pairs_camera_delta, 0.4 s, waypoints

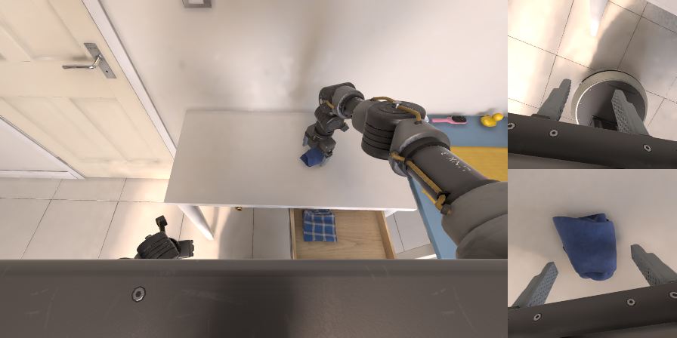R 242 -63 894, 0 51 86, 50 75 -44, 104. L -239 264 727, -5 31 95, 99 -10 9, 59. Base. Head 0 60. Camera 1546, 0 -50 -87

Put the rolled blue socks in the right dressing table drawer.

R: position x=-3 y=+12 z=+21 rotation rx=+0.5 ry=+0.0 rz=+0.0 | L: position x=+0 y=+0 z=+0 rotation rx=+0.1 ry=+0.0 rz=-0.1 | base forward=+0 left=+0 turn_left=+0.1 | head pan=+0.5 tilt=-0.1
